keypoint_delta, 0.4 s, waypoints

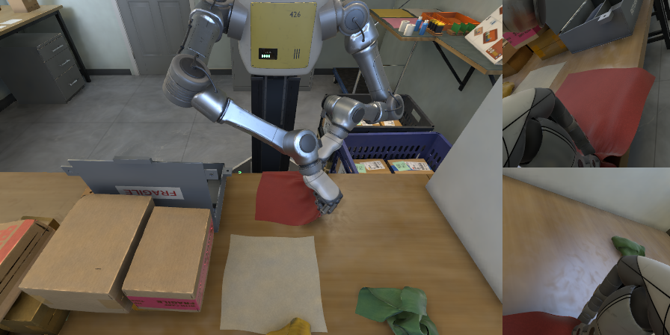R 216 646 487, 0 100 1, 68 1 -73, 0, tips 17 42 134, 18 58 135, 7 49 68, -11 46 60. L 218 646 657, 0 100 0, 74 0 67, 0, tips 18 -44 133, 18 -59 134, 7 -48 68, -11 -46 60. Base. Camera 682, -1 69 72, 100 1 0

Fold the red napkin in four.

R534500504497501502503501496t501512496i501490496r500500500 L536500504501500499501500499t500492497i501508497m500500500r500500500 B500500500
